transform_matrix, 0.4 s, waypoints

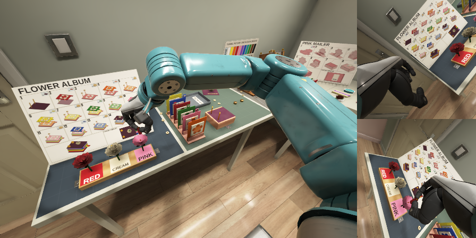R 500 -67 173, 0 -1 -100, 85 53 -1, 1, tips 18 34 106, 19 56 108, 6 44 65. L 499 329 201, 0 0 -100, -98 22 0, 24, tips 16 -19 106, 17 -74 108, 6 -43 74. Base. Head -28 40. Camera 192 -40 460, 68 -36 -64, -47 -88 0
right matrix: -0.531 0.847 -0.003 0.500 0.847 0.531 -0.012 -0.067 -0.009 -0.009 -1.000 0.173; gripper: 0.001; thumb: 0.018 0.034 0.106; index: 0.019 0.056 0.108; middle: 0.006 0.044 0.065
left matrix: -0.222 -0.975 0.002 0.499 -0.975 0.222 0.004 0.329 -0.004 -0.002 -1.000 0.201; gripper: 0.024; thumb: 0.016 -0.019 0.106; index: 0.017 -0.074 0.108; middle: 0.006 -0.043 0.074
base: 0.000 0.000 0.000
head: -0.489 0.698

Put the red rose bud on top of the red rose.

right matrix: -0.704 0.711 0.000 0.538 0.711 0.704 0.001 0.092 0.000 0.001 -1.000 0.138; thumb: 0.019 0.037 0.105; index: 0.020 0.052 0.106
left matrix: -0.222 -0.975 0.002 0.499 -0.975 0.222 0.002 0.329 -0.003 -0.002 -1.000 0.201; thumb: 0.016 -0.019 0.107
